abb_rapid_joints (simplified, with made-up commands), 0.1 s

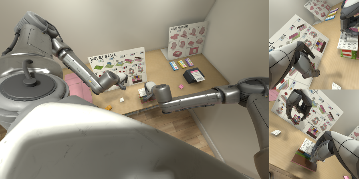R joints 68 29 -108 125 12 -68 95, 429 65 114, -1 0 -100, 78 62 -1, 0, tips 18 43 122, 20 56 123, 7 47 74, -11 44 65. L joints 64 70 -124 140 -7 -71 123, 419 251 122, -1 0 -100, -100 -2 1, 30, tips 13 -19 134, 16 -83 136, 7 -47 80, -11 -44 71. Torso joints 822. Base. Head 24 61. Camera 115 28 722, 44 19 -88, 41 -91 0
T_ROB_R: MoveAbsJ [68.0,29.5,-107.7,124.6,11.7,-68.2,95.1], v10, fine, tool0;
T_ROB_R: g_MoveTo 0.0;
T_ROB_R: Set_thumb [18.5,43.1,121.7];
T_ROB_R: Set_index [20.1,56.5,123.1];
T_ROB_R: Set_middle [7.0,46.8,73.7];
T_ROB_R: Set_ring [-10.6,44.5,65.1];
T_ROB_L: MoveAbsJ [63.9,70.2,-124.3,139.9,-7.4,-70.6,122.8], v10, fine, tool0;
T_ROB_L: g_MoveTo 29.9;
T_ROB_L: Set_thumb [13.3,-18.5,134.0];
T_ROB_L: Set_index [16.3,-82.5,135.6];
T_ROB_L: Set_middle [6.8,-46.7,79.8];
T_ROB_L: Set_ring [-10.8,-43.7,71.0];
Set_torso [821.8];
Set_base [0.0,0.0,0.0];
Set_head [23.9,61.1];

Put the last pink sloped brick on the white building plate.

T_ROB_R: MoveAbsJ [70.0,30.9,-106.8,127.2,13.5,-69.3,95.7], v150, fine, tool0;
T_ROB_R: Set_thumb [17.9,42.1,121.4];
T_ROB_R: Set_index [19.7,58.4,122.8];
T_ROB_R: Set_middle [7.0,46.8,74.1];
T_ROB_R: Set_ring [-10.6,44.5,66.1];
T_ROB_L: MoveAbsJ [63.9,70.2,-124.4,140.0,-7.3,-70.6,122.8], v10, fine, tool0;
T_ROB_L: g_MoveTo 30.1;
T_ROB_L: Set_thumb [13.1,-18.9,133.6];
T_ROB_L: Set_index [16.1,-82.4,134.8];
T_ROB_L: Set_middle [6.8,-46.9,79.4];
T_ROB_L: Set_ring [-10.7,-43.7,71.1];
Set_base [-0.2,0.1,0.0];
